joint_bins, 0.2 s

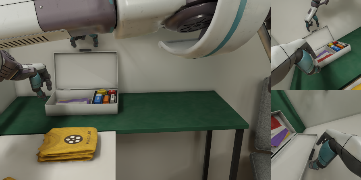R joints 100 10 -84 66 55 -48 -14, 945 153 282, 54 -22 -81, 38 92 0, 56, tips 21 5 153, 21 110 155, 9 55 92. L joints 78 78 -82 100 126 -18 -43, 691 391 155, 24 -32 -92, -80 48 -37, 20, tips 21 -29 154, 22 -87 155, 9 -54 93. Torso joints 516. Base. Camera -345 500 519, 84 -41 -35, -44 -90 -1

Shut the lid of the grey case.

127 127 128 126 128 129 126 106 128 132 128 128 125 128 128 128 128 128 128 128 128 128 128 128 44 128 128 128 128 128 128 128 128 128 128 128 128 128
